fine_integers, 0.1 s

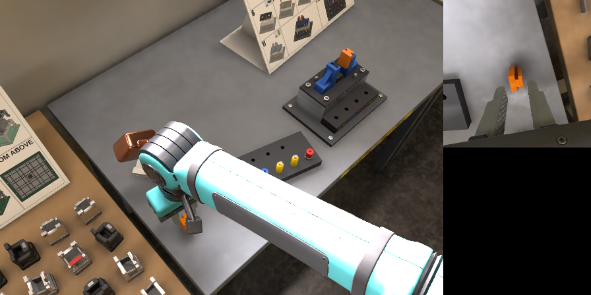R 678 -19 75, 1 0 -100, 34 94 1, 26. Camera 428 200 823, 32 -44 -84, -81 -59 0
67771,-1882,7541,5337,30915,69,2640

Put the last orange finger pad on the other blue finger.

67778,-1947,6626,5474,30900,67,3140
